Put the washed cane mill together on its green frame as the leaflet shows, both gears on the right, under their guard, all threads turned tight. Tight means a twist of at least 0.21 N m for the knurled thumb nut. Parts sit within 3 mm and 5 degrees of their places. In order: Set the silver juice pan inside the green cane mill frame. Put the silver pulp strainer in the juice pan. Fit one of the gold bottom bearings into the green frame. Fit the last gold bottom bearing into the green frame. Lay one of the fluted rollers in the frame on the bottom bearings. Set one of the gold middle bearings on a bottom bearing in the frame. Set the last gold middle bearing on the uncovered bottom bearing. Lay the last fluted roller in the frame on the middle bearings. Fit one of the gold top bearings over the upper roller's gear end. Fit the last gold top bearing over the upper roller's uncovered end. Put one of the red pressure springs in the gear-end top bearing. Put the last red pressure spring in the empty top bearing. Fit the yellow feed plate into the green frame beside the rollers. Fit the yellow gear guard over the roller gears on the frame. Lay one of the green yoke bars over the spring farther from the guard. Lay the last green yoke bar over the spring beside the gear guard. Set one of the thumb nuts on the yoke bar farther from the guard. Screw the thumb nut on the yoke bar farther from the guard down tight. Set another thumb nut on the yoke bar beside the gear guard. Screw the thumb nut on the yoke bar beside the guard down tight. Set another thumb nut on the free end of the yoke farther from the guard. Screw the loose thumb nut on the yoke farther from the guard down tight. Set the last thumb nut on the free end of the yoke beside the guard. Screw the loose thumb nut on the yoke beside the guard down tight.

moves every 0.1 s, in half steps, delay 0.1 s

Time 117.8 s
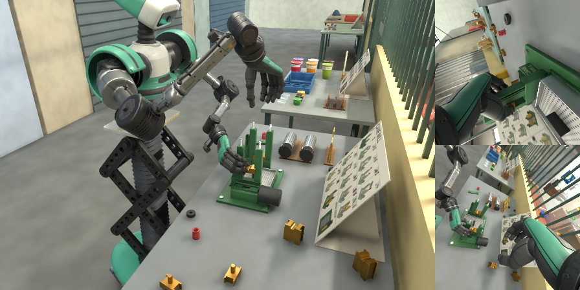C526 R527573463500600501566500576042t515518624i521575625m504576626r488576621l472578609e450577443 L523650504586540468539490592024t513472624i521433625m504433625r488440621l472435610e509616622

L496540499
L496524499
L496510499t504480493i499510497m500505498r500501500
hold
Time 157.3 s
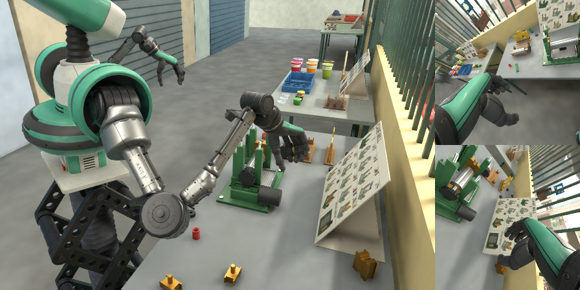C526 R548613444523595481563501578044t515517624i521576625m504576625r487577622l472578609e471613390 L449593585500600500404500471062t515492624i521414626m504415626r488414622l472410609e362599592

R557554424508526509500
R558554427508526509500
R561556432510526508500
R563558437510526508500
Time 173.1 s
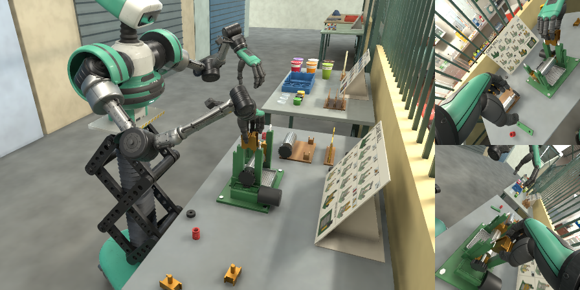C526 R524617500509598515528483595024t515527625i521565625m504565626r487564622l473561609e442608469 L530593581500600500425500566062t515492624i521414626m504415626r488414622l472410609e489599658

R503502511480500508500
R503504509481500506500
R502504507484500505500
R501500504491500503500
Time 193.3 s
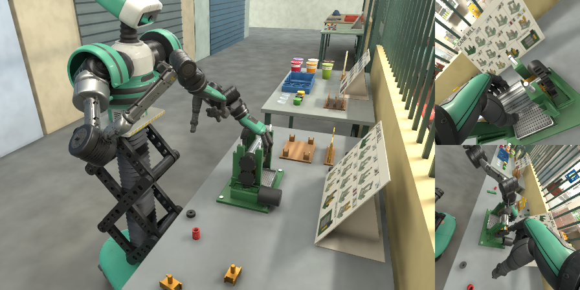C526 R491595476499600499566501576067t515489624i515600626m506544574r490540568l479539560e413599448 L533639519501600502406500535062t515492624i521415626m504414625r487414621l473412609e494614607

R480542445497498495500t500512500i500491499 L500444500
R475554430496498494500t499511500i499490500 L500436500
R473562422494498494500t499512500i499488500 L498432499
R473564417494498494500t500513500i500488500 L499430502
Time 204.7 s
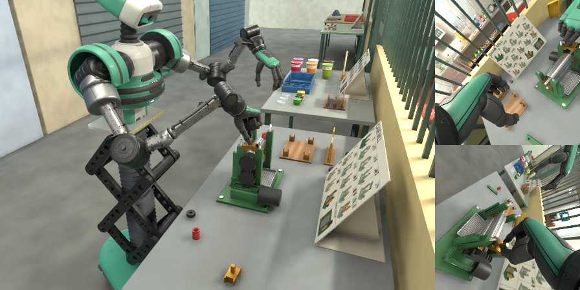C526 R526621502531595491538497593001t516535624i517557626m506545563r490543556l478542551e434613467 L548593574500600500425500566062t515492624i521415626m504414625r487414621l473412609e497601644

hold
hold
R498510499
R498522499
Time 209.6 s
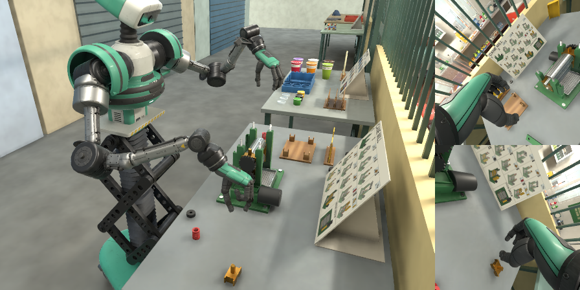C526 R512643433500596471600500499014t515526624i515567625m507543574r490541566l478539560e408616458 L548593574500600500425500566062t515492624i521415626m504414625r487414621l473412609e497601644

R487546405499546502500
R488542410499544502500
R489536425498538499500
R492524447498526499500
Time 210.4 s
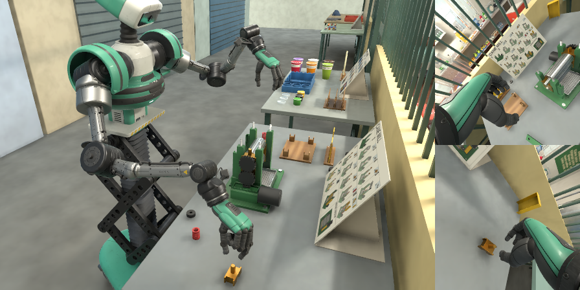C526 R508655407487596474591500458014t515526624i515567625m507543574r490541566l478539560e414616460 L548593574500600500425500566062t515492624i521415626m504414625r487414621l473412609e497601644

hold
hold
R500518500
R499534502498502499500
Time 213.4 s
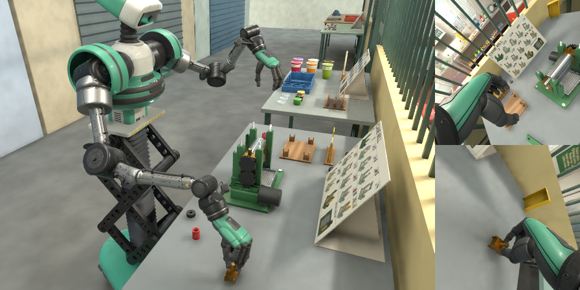C526 R508666407486595473590501457000t515535624i517558625m507544566r490540559l479539553e415619462 L548593574500600500425500566062t515492624i521415626m504414625r487414621l473412609e497601644

R507438549501486498500
R509432566499480497500m500501498r499501499l500501499
R512428578499476497500
R515428583501472498500
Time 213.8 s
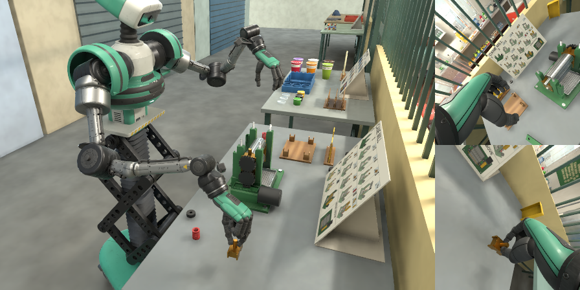C526 R510653418492595471595498468001t515535624i517558625m507544564r490542557l479541552e411618461 L548593574500600500425500566062t515492624i521415626m504414625r487414621l473412609e497601644

R515430583501472498500r500501499l500501499
R516430583499472496500
R516430585501470496500
R517432588501468496500
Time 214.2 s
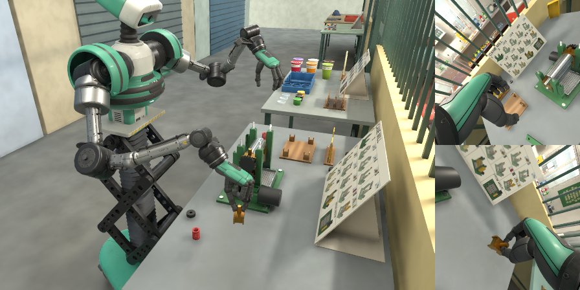C526 R514638436500595470599496488001t515535624i517558625m507545563r490542556l478542551e410618460 L548593574500600500425500566062t515492624i521415626m504414625r487414621l473412609e497601644

R517434588501468496500
R519438589501468496500
R520440591501466496500
R522444592501464496500
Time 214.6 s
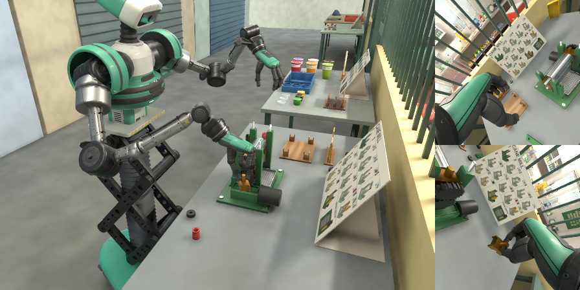C526 R518625455510595471599493511001t515535624i517558625m507545563r490543556l478542551e413616460 L548593574500600500425500566062t515492624i521415626m504414625r487414621l473412609e497601644

R522446592501462496500
R523450594503462497500
R523456596504462495500
R525462597504460495500
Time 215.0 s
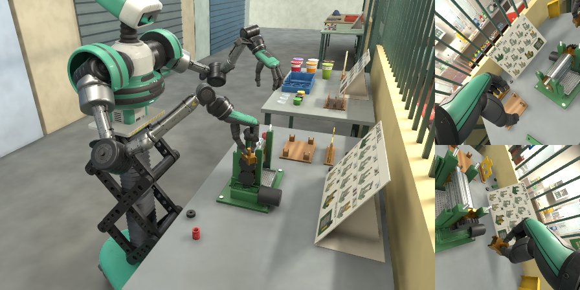C526 R523614475520595476592490538001t515535624i517558625m507545563r490543556l478542551e422615461 L548593574500600500425500566062t515492624i521415626m504414625r487414621l473412609e497601644

R526466599504458495500
R528472600504458495500
R528478600504460495500
R528484600505460497500
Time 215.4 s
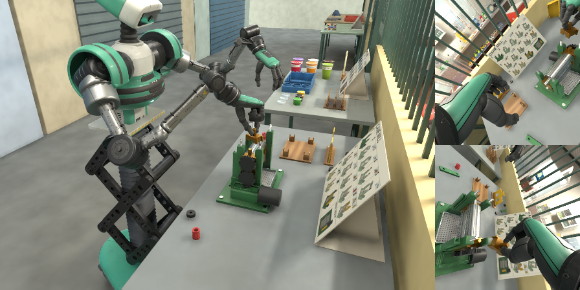C526 R529608496529595486576486563001t515535624i517558625m507545563r490543556l478542551e432613465 L548593574500600500425500566062t515492624i521415626m504414625r487414621l473412609e497601644

R528488600505460497500
R529492602506462496500t503515495r500501500
R530496601506462496500
R526500593505466497500
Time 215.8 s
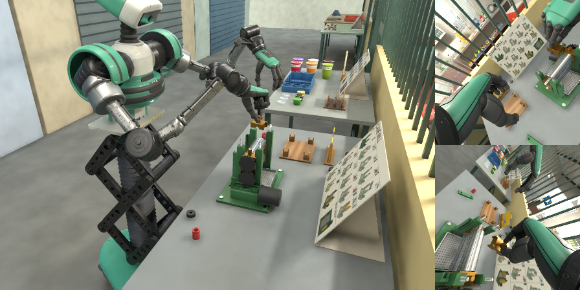C526 R535606519533594498555483582001t516535624i517558625m507545563r490543556l478542551e443611473 L548593574500600500425500566062t515492624i521415626m504414625r487414621l473412609e497601644

R523502583503470497500
R516510558503478497500e520486515
R509514535503488499500e508492503
R502512513
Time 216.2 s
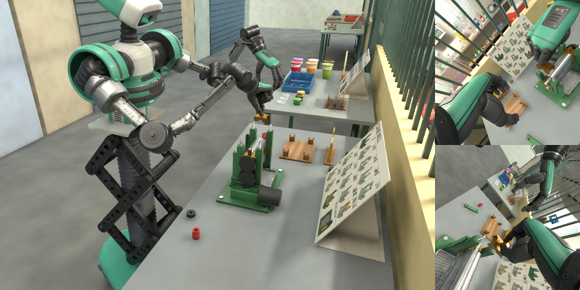C526 R540608534534594506537480591001t517535624i517558625m507545563r490543556l478542551e451608480 L548593574500600500425500566062t515492624i521415626m504414625r487414621l473412609e497600644

hold
R500500500501498498500
hold
hold
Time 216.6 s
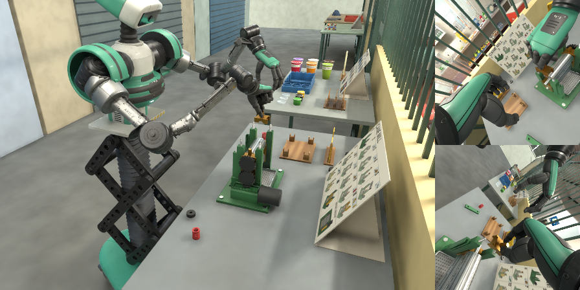C526 R540609536535594507536480591001t517535624i517558625m507545563r490543556l478542551e451608481 L548593574500600500425500566062t515492624i521415626m504414625r487414621l473412609e497601644

hold
hold
R497502501498498499500
R495506503499494497500
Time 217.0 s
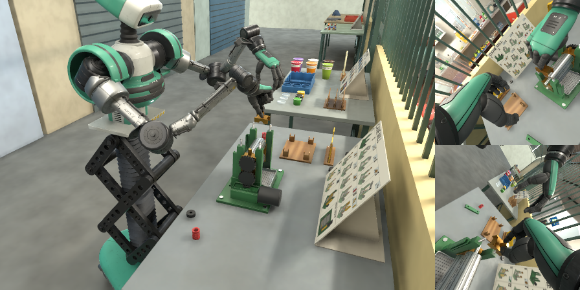C526 R540610536535594507535480591001t517535624i517558625m507545563r490543556l478542551e451608481 L548593574500600500425500566062t515492624i521415626m504414625r487414621l473412609e497601644

R497510503499496497500
R497510501
R498510499
R498510499
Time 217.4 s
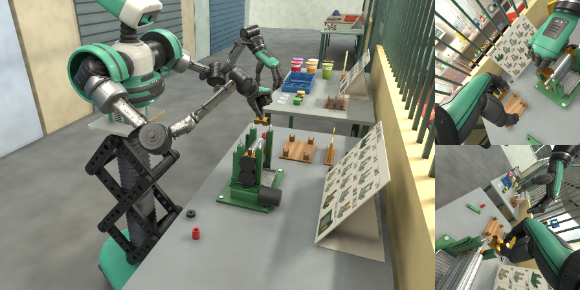C526 R540612536536593507533480592001t517535624i517558625m507545563r490543556l478542551e450609481 L548593574500600500425500566062t515492624i521415626m504414625r487414621l473412609e497601644

R500510500
R500508500
R500508500
R498510499
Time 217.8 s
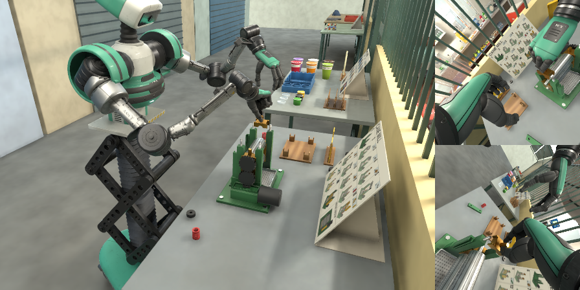C526 R540614536536593507533480592001t517535624i517558625m507545563r490543556l478542551e449610481 L548593574500600500425500566062t515492624i521415626m504414625r487414621l473412609e497601644

R498510499
R499510502
R500508500
R500508500
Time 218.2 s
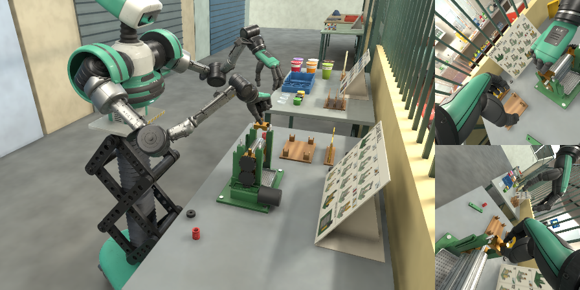C526 R540617536536593507533480592001t517535624i517558625m507545563r490543556l478542551e448611481 L548593574500600500425500566062t515492624i521415626m504414625r487414621l473412609e497601644

R498506499
R497506501
R501502504
R504500508497500501500
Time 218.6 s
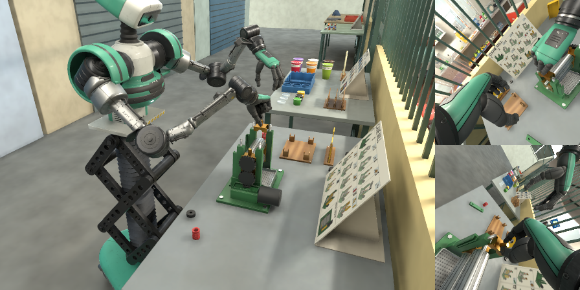C526 R540618536536593507533480592001t517535624i517558625m507545563r490543556l478542551e448612481 L548593574500600500425500566062t515492624i521415626m504414625r487414621l473412609e497601644

R503502509490500505500
R503504511483500507500e523472501
R503504511478500508500e527462496
R504506508478500508500e527462496
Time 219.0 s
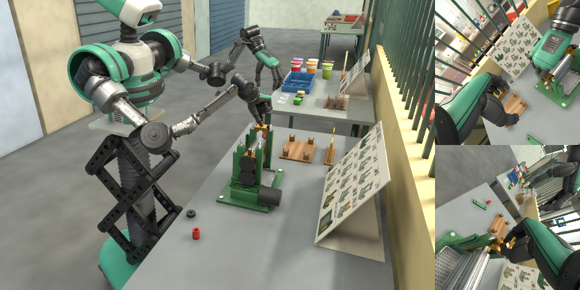C526 R540619538532595499534490594001t516535624i517558625m507545563r490543556l478542551e451609482 L548593574500600500425500566062t515492624i521415626m504414625r487414621l473412609e497600644

R502506507483500507500
R501504504491500503500
R499500502496500501500
hold
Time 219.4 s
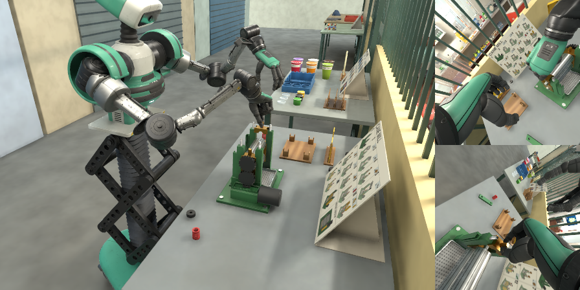C526 R541621539528595488534501594001t517535624i517558625m507545563r490543556l478542551e455604482 L548593574500600500425500566062t515492624i521415626m504414625r487414621l473412609e498601644

hold
R497510501
R498526499503500499500
R498536499
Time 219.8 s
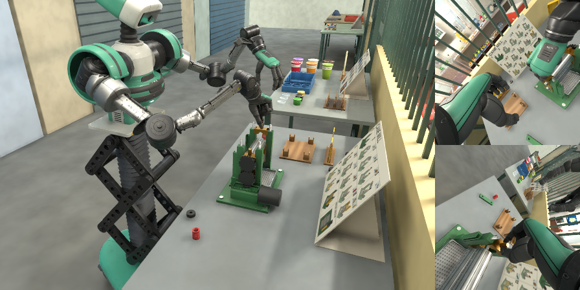C526 R541624539529595489534501594001t516535624i517558625m507545563r490543556l478542551e454605482 L548593574500600500425500566062t515492624i521415626m504414625r487414621l473412609e497601644

R498536499501500498500
R498534499501500498500
R498528499
R498516499501500498500
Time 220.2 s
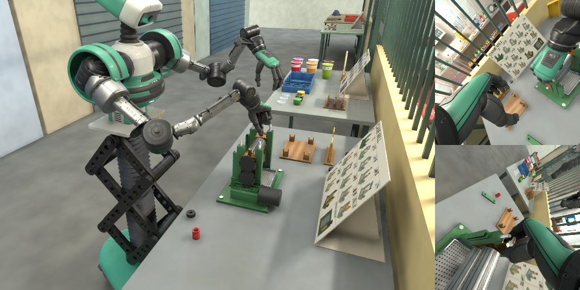C526 R541631539529595490534500594001t516535624i517558625m507545563r490543556l478542551e451608482 L548593574500600500425500566062t515492624i521415626m504414625r487414621l473412609e497601644

hold
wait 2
R500498500500500500500
hold
hold
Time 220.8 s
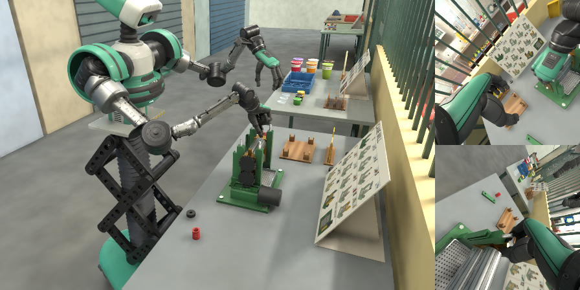C526 R541631539531595490534499594001t516535624i517558625m507545563r490543556l478542551e451609482 L548593574500600500425500566062t515492624i521415626m504414625r487414621l473412609e497601644

hold
hold
R500498500
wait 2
Rt501514495i501486495
R500502500t500507498i500493498
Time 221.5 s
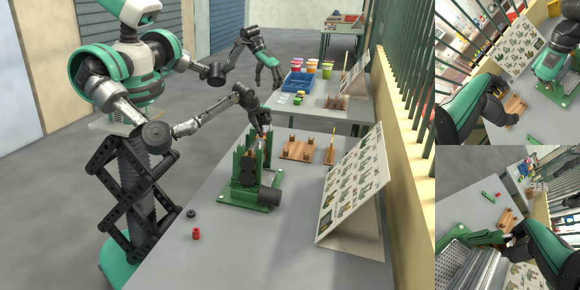C526 R541631539530595490534499594001t516535624i517558625m507545563r490543556l478542551e451609482 L548593574500600500425500566062t515492624i521415626m504414625r487414621l473412609e497601644

R497504501501500503500t500499500i501500500
R497504501i501501500
R500504500500500500500t501498500i501501500
Rt501498500i500502500
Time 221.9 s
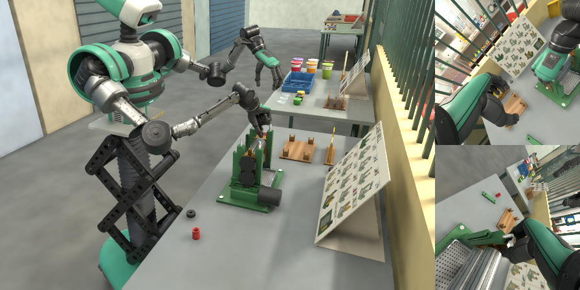C526 R540631539530595490534499594003t516534624i517559626m507545563r490543556l478542551e451609482 L548593574501600500425500566062t515492624i521415626m504414625r487414621l473412609e497601644

Rt501496500i500503500
Rt501495500i500503499
Ri500502500
Rt501494501
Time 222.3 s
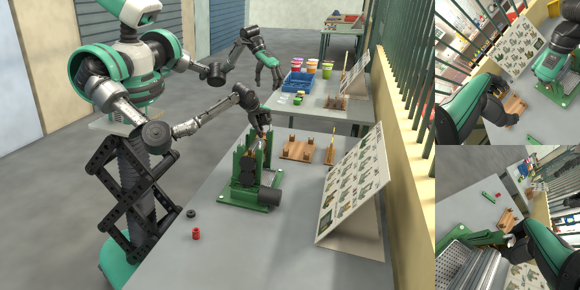C526 R541632539530595490534499594005t516533623i517562625m507545563r490543556l478542551e451609482 L548593574500600500425500566062t515492624i521415626m504414625r487414621l473412609e497601644

Rt501494501
hold
Rt501493502
hold
Rt501493502
Rt502492502
R499498497
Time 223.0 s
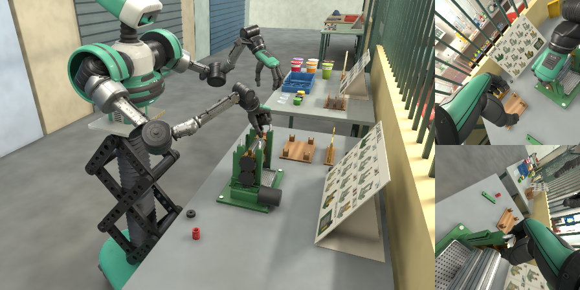C526 R541632539530595490534499594007t516532624i517563626m507545563r490543556l478542551e451609482 L548593574500600500425500566062t515492624i521415626m504414625r487414621l473412609e497601644

R496480499
R494460498t501492501
R492440499t499497500i499500500m500500502r500499501l500499501
R484432499500498500500t498501499i499503500m500499506r500500503
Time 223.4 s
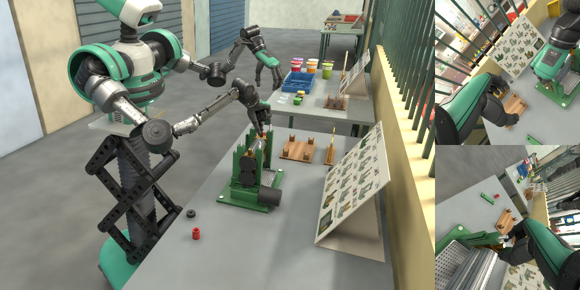C526 R540624539530595490534499594015t518524625i517563626m507545563r490543556l478542551e452606481 L548593574500600500425500566062t515492624i521415626m504414625r487414621l473412609e498601644

R460438487500496500500t498498499i499508500r500499505l501498505
R436458466498492499500t498494500i499510500m500500505r500497505l500499504
R422482444499490497500t499494500m500501504r500498506l501499506
R417502428500488500500m499500505
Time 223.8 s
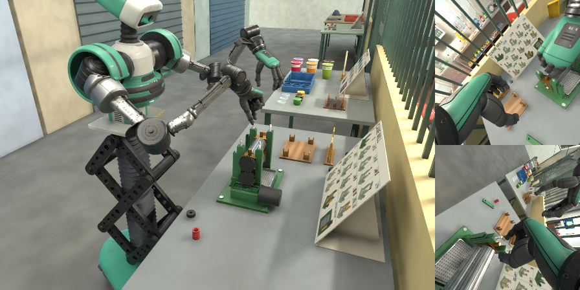C526 R530615534532594491530499595021t515521625i516572626m507544569r490541561l478540555e450605476 L548593574500600500425500566062t515492624i521415626m504414625r487414621l473412609e497601644

R422520419500488500500l501499503
R429532415500490500500r500500502
R436542415500490500500m500500501l500500501
R439548412499492502500
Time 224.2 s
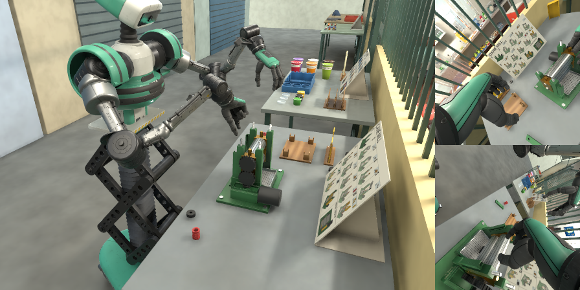C526 R514619517534594493523499597025t515519625i515574626m506544574r490540565l479539559e433609463 L548593574500600500425500566062t515492624i521415626m504414625r487414621l473412609e497601644

R443552411499492502500
R448554411500492500500
R450554410500492500500
R453554408498492499500
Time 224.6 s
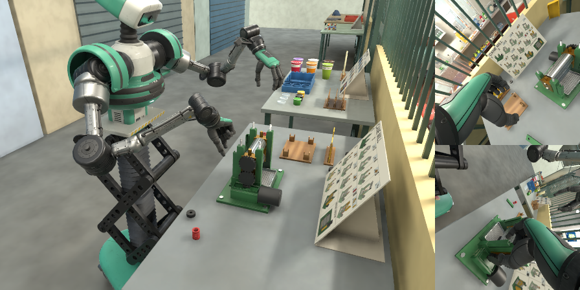C526 R501632496535594496516499599025t515519625i515574626m506544574r490540566l479539559e407609452 L548593574500600500425500566062t515492624i521415626m504414625r487414621l473412609e497601644

R456556410498492499500
R456556410500492500500
R459554408500494500500
R459554408500494500500
